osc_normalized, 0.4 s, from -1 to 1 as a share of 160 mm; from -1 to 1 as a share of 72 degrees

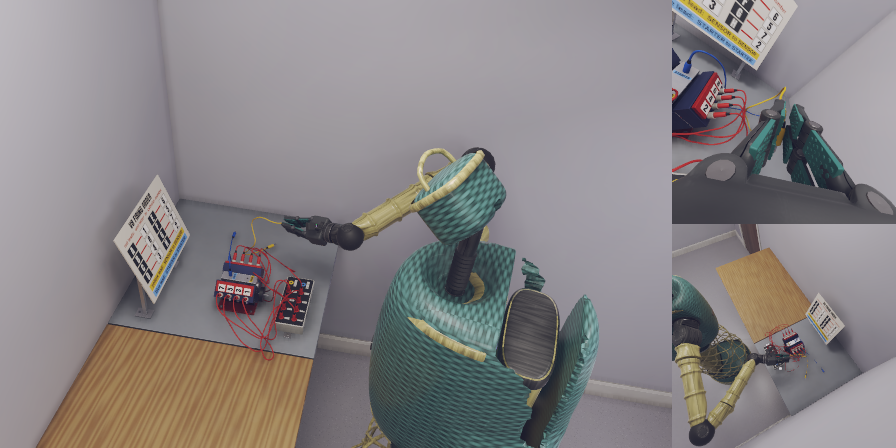R 616 -452 253, 95 -17 -27, -3 -89 45, 10. Base. Camera 56 934 1534, 21 -73 -65, -94 -34 8

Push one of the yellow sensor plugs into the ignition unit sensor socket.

[-0.212, 0.195, -0.437, 0.192, -0.154, 0.135, 1.00, 0.000, 0.000, 0.000]
